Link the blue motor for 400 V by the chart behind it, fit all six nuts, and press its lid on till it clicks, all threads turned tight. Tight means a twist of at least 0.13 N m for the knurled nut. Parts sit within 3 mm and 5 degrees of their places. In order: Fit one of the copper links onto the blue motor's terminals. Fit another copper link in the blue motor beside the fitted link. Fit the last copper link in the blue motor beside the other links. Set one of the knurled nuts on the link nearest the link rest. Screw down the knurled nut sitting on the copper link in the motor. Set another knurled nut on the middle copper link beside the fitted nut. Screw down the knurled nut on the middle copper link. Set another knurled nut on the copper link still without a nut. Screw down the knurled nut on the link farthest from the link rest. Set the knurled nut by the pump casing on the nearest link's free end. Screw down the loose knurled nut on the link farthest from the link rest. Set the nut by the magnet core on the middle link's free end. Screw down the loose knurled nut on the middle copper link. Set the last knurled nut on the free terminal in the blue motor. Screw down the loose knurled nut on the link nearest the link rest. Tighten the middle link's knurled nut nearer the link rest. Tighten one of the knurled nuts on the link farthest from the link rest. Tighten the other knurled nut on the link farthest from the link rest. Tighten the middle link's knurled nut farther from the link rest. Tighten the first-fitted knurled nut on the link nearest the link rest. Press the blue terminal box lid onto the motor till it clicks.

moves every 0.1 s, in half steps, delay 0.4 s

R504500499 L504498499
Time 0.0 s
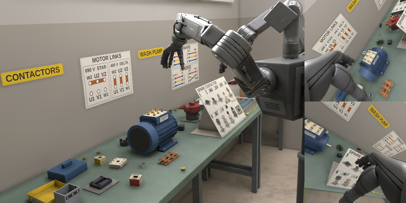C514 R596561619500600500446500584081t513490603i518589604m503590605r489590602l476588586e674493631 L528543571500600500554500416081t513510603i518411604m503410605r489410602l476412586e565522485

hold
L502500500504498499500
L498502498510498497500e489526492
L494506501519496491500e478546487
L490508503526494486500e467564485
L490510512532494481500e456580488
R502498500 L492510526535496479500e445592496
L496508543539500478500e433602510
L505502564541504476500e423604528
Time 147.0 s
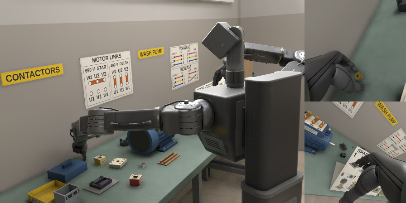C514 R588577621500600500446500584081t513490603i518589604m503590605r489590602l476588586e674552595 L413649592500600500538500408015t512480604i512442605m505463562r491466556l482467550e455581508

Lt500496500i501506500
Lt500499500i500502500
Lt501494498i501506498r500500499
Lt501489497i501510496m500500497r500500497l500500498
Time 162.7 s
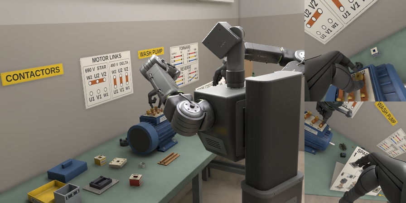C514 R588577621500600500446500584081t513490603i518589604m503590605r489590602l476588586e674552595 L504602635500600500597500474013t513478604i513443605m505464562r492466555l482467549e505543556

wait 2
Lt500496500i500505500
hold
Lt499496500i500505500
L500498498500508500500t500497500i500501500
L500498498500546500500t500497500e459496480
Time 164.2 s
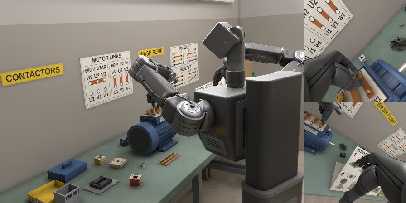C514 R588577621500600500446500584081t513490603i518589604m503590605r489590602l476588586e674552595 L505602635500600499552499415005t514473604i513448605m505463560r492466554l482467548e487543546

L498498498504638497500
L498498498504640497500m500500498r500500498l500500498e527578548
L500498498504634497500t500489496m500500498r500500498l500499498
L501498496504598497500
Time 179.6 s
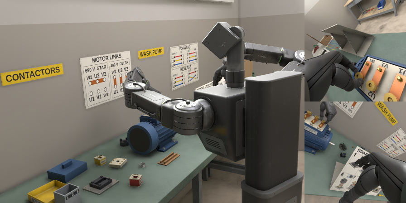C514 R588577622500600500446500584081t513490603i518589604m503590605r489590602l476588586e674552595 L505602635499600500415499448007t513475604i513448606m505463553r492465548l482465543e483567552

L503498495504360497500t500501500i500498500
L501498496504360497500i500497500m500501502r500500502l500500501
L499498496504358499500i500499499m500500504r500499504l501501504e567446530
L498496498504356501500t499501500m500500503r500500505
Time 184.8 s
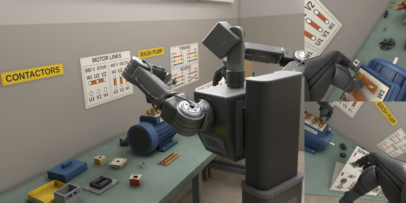C514 R588577622500600500446500584081t513490603i518589604m503590605r489590602l476588586e674552595 L504602635501600500577499436013t513478604i513443605m506464561r492467553l482466548e492542549

Ll500501502
hold
hold
hold
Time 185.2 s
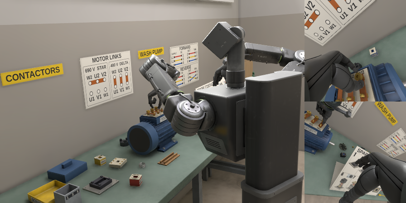C514 R588577622500600500446500584081t513490603i518589604m503590605r489590602l476588586e674552595 L505602635500600500597500474012t513478604i513443605m505464562r492467555l482467549e506543556

L502498498
Lt500495500i500503500
hold
Li500503500
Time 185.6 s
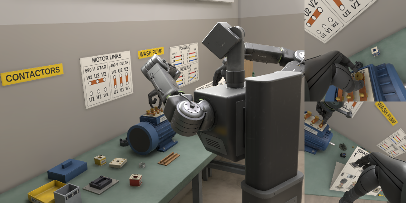C514 R588577622500600500446500584081t513490603i518589604m503590605r489590602l476588586e674552595 L505602635500600500597500476012t513478604i513443605m505464562r492467556l482468550e507543556

L499498496500502500500t500496500i500503500
L499500496500526500500t499500500i500504500e470502490
L500500498500568500500t500499500i499500500e429500468
L498498498500608500500t500494498i501505498m500499499r500500499l501500499
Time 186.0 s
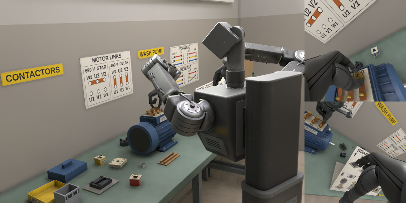C514 R588577621500600500446500584081t513490603i518589604m503590605r489590602l476588586e674552595 L505602635500600500597500475008t513475605i513445605m505464562r492467556l482468550e507543556

L499498496502630500500t501489497i502510497m500500498r500500497l501500498
L499496496502640500500t501487496i502511497m500500497e391516435
L499496496502642498500t500487496l501500498
L500496498502642498500i501511497m500500497r500500498l501500498
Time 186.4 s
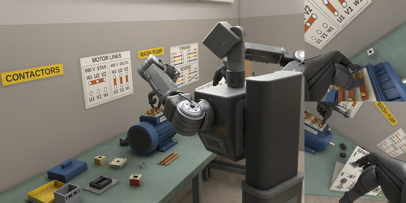C514 R588577622500600500446500584081t513490603i518589604m503590605r489590602l476588586e674552595 L505603635500600499586500448007t513474605i513446605m505464562r492467555l482468550e498542553

L498496498502642498500i501512496r500500498
L498496498504642499500m500500497r500500498l500500498
L496496499504642499500
L498498498504642497500m500500497r500500498l500500498e514586542
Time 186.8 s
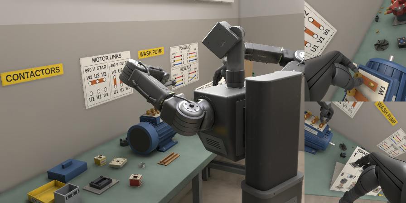C514 R588577621500600500446500584081t513490603i518589604m503590605r489590602l476588586e674552595 L505603635500600498524498403004t514472604i513447605m505464559r492467553l483467548e481547543

L498498500502642498500
L502498498501620496500
L502498498503578495500t497488496m500499498r499499498l500499499
hold
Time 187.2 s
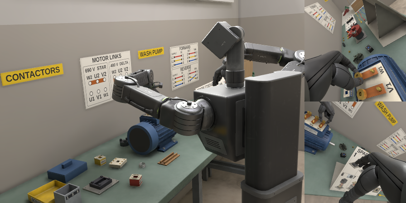C514 R588577621500600500446500584081t513490603i518589604m503590605r489590602l476588586e674552595 L505602635499600498447498415004t515472604i513448605m505464556r492467550l483467545e476562544

L501496496
hold
Lr500499499l500499499
Lt498491497i502508497
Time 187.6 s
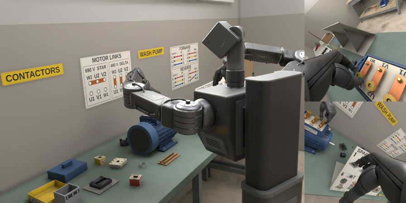C514 R588577622500600500446500584081t513490603i518589604m503590605r489590602l476588586e674552595 L505602635501600501411501454005t515473604i513448605m505463553r492466548l482466544e484568553

Lt499497499i500503499l501500500
L502498498498494502500t500501500i500499500r500501501l500501501
L500498498498456502500t500501500e467482469
L499498496500412502500t500501500i500498500
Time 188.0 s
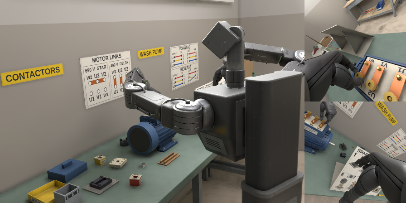C514 R588577621500600500446500584081t513490603i518589604m503590605r489590602l476588586e674552595 L505602635501600500411501454005t515473604i513448605m505463553r492465547l482466543e485568553

L499498494500378500500t500501500i500497500
L501498492502364498500t500502500i500497500e463418439
L503498493503360495500i500499500e500398462
L503498495504360497500t499502500i500499500m500501504r500500502l501500501
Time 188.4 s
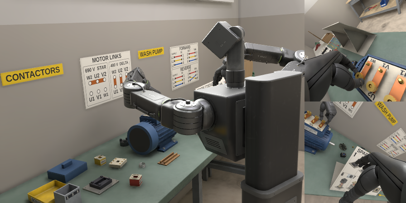C514 R588577622500600500446500584081t513490603i518589604m503590605r489590602l476588586e674552595 L504602636498600499428498431009t515476605i513446605m505463553r492466548l482467544e480566550

L501498496504360497500m500501506r500499504l500500503
L500498498504358499500t498501500m500501506e573438532
L498496498504356499500m500500503r500501503
L498496498502354502500m500500502r500501503l500500501
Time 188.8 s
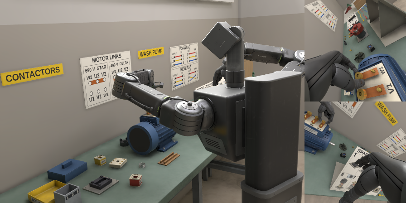C514 R588577621500600500446500584081t513490603i518589604m503590605r489590602l476588586e674552595 L505603635499600498498498400012t515478605i513444605m505463555r492466549l482467545e477551542

L500496498502354502500m500500502r500500502l500500501
L502498498500362502500r500499502l501501503e624508573
L503498495500400502500m500500502
L505496495r500500501l500500501
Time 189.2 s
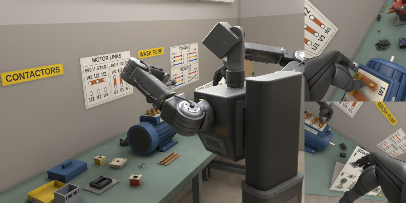C514 R588577622500600500446500584081t513490603i518589604m503590605r489590602l476588586e674552595 L504602635501600500570499429012t513478605i513443605m505464559r492467554l482467547e490542547

Ll500500501
Lm500499501
Lm500499501
hold
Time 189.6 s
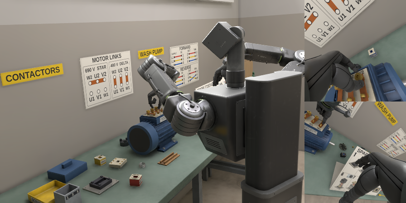C514 R588577622500600500446500584081t513490603i518589604m503590605r489590602l476588586e674552595 L505602635500600500597500474012t513478605i513443605m505464561r492466555l482467550e505543556

hold
hold
L501500496
hold
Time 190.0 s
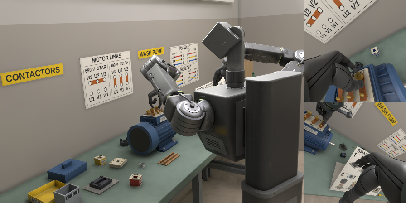C514 R588577622500600500446500584081t513490603i518589604m503590605r489590602l476588586e674552595 L505602635500600500597500475012t513478605i513443605m505463562r492466555l482467550e506543556

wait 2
Lt500494500i500503501
L500498498
Lt500494500i500504500
L500500498500508500500t499494500i500505500
L497500496500546500500t500497499i500505499e456494478
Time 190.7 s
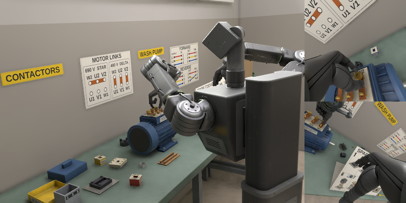C514 R588577622500600500446500584081t513490603i518589604m503590605r489590602l476588586e674552595 L505602635500600500597500475011t513477605i513444605m505463562r492466555l482467550e506543556

L497500496500590500500t500493497i501510497m500500499r500500499l500500499
L497498496500622500500t501488495i502514495m500500497r500500497l501500498
L499498496500636498500t500486495i502514495
L499496496502640498500i502512496m500500497l501500498
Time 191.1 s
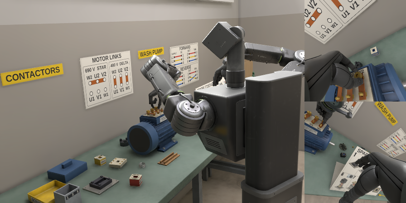C514 R588577622500600500446500584081t513490603i518589604m503590605r489590602l476588586e674552595 L505602635500600500595500469006t513472605i513445606m505463562r492466555l482467550e504543556

L499496496502642498500m500500497r500500498l501500498
L500496498502642500500r500500498
L498496498504642499500i502513496m500500497r500500498l500500498
L496496499504642499500
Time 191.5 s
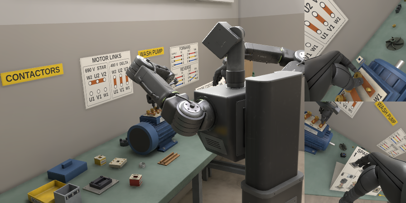C514 R588577621500600500446500584081t513490603i518589604m503590605r489590602l476588586e674552595 L505603635500600498551499414005t514472604i513448605m505463559r492466553l483467548e487543546

L496498499504642497500m500500498r500500498l500500498e495596531
L496498499501644496500t500487496i502512496m500500498r500500498e534578554
L498498500501636496500
L502498498503600495500
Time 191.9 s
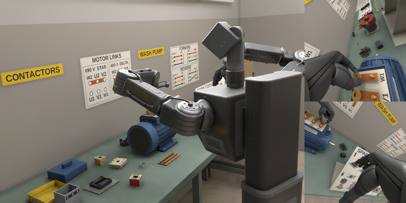C514 R588577621500600500446500584081t513490603i518589604m503590605r489590602l476588586e674552595 L505602635498600498465498406005t514473604i513448605m505463556r492466551l483467546e475557542

L504498497503558495500t498487496m500499498r500499499l500499499
hold
hold
hold
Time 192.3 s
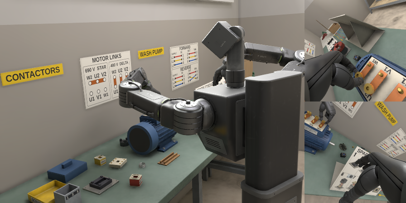C514 R588577622500600500446500584081t513490603i518589604m503590605r489590602l476588586e674552595 L504602635499600499416499446005t515473605i513448605m505463554r492467549l483467545e482567552

Lt497487495r499499499l500499499
Lt499493498i501506498r500500499
Lt501500500i500499500r500501500l500501500
Lt501501500r500500501l500501501
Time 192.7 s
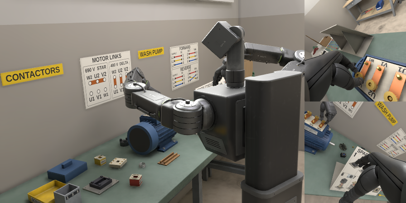C514 R588577621500600500446500584081t513490603i518589604m503590605r489590602l476588586e674552595 L505602635500600501411500455005t515473605i513448605m505462552r492466548l482466544e485568554

Lt500501500i500498500r500500501
L501488496500494500500t500501500i500498500
L501472496500486500500t500502500i500497500
L499452496500472500500t499506499i500495500m500501504r500500502l500500501
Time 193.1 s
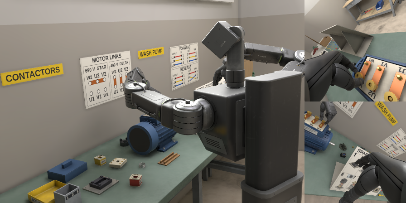C514 R588577622500600500446500584081t513490603i518589604m503590605r489590602l476588586e674552595 L505602635500600500411500455008t515475605i513447605m505462552r492466548l482467544e485568554

L499436496500456500500t498505499m500502506r500500503l500500503e478456473
L499430496500442498500t498503500m500501507r500501503e474446463
L499428496500434498500m500500505r500502503
L499430496500430498500m500500504r500501502l500500501
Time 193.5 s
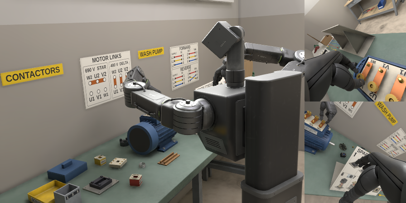C514 R588577622500600500446500584081t513490603i518589604m503590605r489590602l476588586e674552595 L505599635500600500414500449012t515478605i513444605m505462553r492466549l482467544e484566552

L499432496502430500500m500500502r500499503l501501503
L501432496502430500500m500500502
L499432496502430500500r500500501l500500501e512428474
L499438496500434500500r499500501l500500501
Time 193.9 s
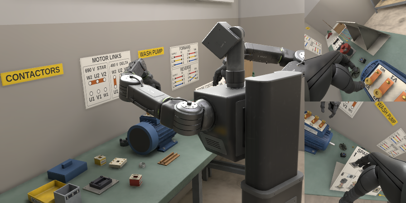C514 R588577621500600500446500584081t513490603i518589604m503590605r489590602l476588586e674552595 L505588635500600499437499423016t513481605i513441605m505464560r492467553l482467547e480556546

L500448498500446500500
L500462498500462500500
L500478498502478500500
hold
